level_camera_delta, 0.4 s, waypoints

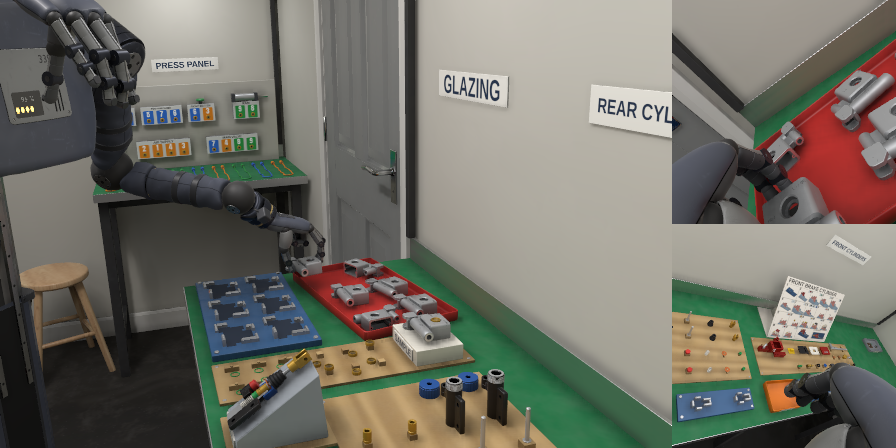R -279 55 759, 0 100 0, 90 0 -44, 96, tips 15 -12 123, 21 106 124, 4 106 125, -13 107 122, -28 104 102. L -89 506 1472, 19 98 8, -89 21 -40, 50, tips 15 -14 124, 23 -79 125, 6 -79 125, -10 -41 59, -21 -40 53. Base. Camera 566, -1 27 96, 100 3 0

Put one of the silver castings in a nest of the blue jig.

R499500500500500500500 L417504488500515500485t502471494i499514498m500514496r500499497l500498498 B500500500
